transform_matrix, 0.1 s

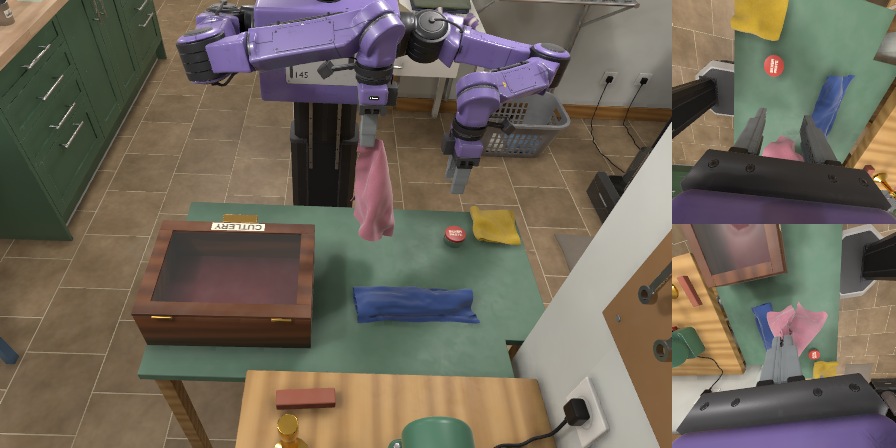R 441 89 361, 14 0 -99, -99 -1 -14, 3. L 409 298 231, 7 0 -100, 100 1 7, 49. Base. Camera 1200 9 931, -68 2 -73, -1 100 4
right matrix: 0.009 -0.990 0.141 0.441 -1.000 -0.010 -0.001 0.089 0.002 -0.141 -0.990 0.361; gripper: 0.003
left matrix: -0.006 0.997 0.071 0.409 1.000 0.005 0.001 0.298 0.001 0.071 -0.998 0.231; gripper: 0.049
base: 0.000 0.000 0.000

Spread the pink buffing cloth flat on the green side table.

right matrix: -0.034 -0.990 0.138 0.444 -0.999 0.035 0.005 0.089 -0.010 -0.138 -0.990 0.362; gripper: 0.004
left matrix: -0.040 0.995 0.096 0.414 0.999 0.042 -0.022 0.296 -0.026 0.095 -0.995 0.229
